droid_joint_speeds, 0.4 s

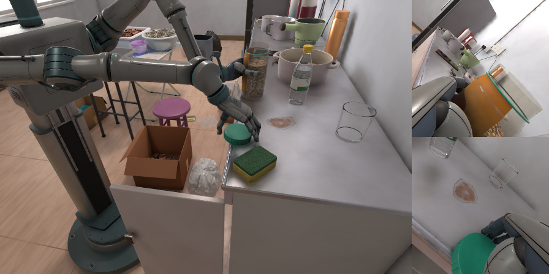R joints 98 -23 52 26 -49 -54 38, 675 192 876, -1 0 -100, 91 42 -1, 93, tips 15 -10 122, 21 103 119, 4 105 123, -13 105 119, -28 101 98. L joints 134 20 -4 106 15 92 37, 606 482 979, 93 38 -2, 38 -93 0, 93, tips 15 21 117, 22 -115 112, 4 -116 116, -13 -116 112, -28 -112 91. Torso joints 733. Camera 940 -356 1317, -46 65 -60, 83 56 -3

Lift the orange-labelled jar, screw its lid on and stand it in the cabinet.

[-0.01, 0.00, 0.00, -0.01, 0.00, 0.01, 0.00, 0.29, 0.000, 0.020, 0.000, 0.000, -0.018, 0.003, 0.000, -0.036, 0.000, 0.000, -0.039, 0.001, 0.001, -0.022, 0.010, 0.00, 0.00, 0.00, 0.00, 0.00, 0.00, 0.00, 0.00, -0.001, -0.016, 0.009, 0.000, 0.024, 0.014, 0.000, 0.040, 0.014, 0.000, 0.039, 0.015, 0.000, 0.031, 0.020, 0.000]
